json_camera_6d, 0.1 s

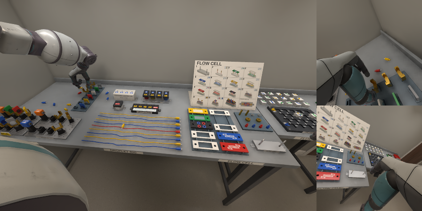R 479 140 358, 0 77 64, 59 -52 62, 119, tips 21 -14 152, 30 130 154, 6 130 155. L -540 -140 900, 0 77 64, 100 1 -2, 30, tips 21 -23 153, 22 -93 154, 8 -54 93. Base. Head 36 40. Camera 560, 0 -77 -64
{"right": {"position": [0.479, 0.140, 0.358], "rotation": [-0.809, -0.378, 0.450, 0.588, -0.521, 0.619], "gripper": 0.119, "thumb": [0.021, -0.014, 0.152], "index": [0.030, 0.130, 0.154], "middle": [0.006, 0.130, 0.155]}, "left": {"position": [-0.540, -0.140, 0.900], "rotation": [0.023, -0.643, 0.765, 1.000, 0.015, -0.018], "gripper": 0.030, "thumb": [0.021, -0.023, 0.153], "index": [0.022, -0.093, 0.154], "middle": [0.008, -0.054, 0.093]}, "base": [0.000, 0.000, 0.000], "head": [0.628, 0.699]}

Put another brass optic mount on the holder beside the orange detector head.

{"right": {"position": [0.479, 0.140, 0.358], "rotation": [-0.809, -0.377, 0.450, 0.588, -0.521, 0.619], "gripper": 0.119, "thumb": [0.021, -0.014, 0.152], "index": [0.030, 0.130, 0.154], "middle": [0.006, 0.130, 0.155]}, "left": {"position": [-0.540, -0.130, 0.909], "rotation": [0.024, -0.645, 0.764, 1.000, 0.015, -0.019], "gripper": 0.029, "thumb": [0.021, -0.025, 0.153], "index": [0.022, -0.092, 0.154], "middle": [0.008, -0.054, 0.093]}, "base": [0.000, 0.000, 0.000], "head": [0.628, 0.699]}
